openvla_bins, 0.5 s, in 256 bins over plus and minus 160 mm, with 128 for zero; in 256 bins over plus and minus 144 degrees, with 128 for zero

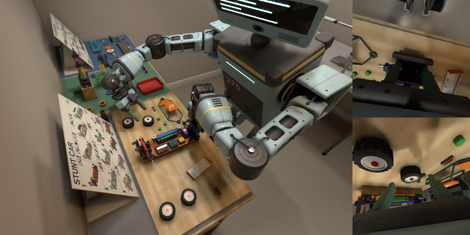R -182 -21 931, 59 67 45, 29 -70 65, 75. L 91 43 869, -6 68 73, 47 66 -58, 43. Base. Camera 742, 4 -68 -73

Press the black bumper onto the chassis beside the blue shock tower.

128 128 128 128 128 128 174 128 138 138 128 128 128 77 128 128 128
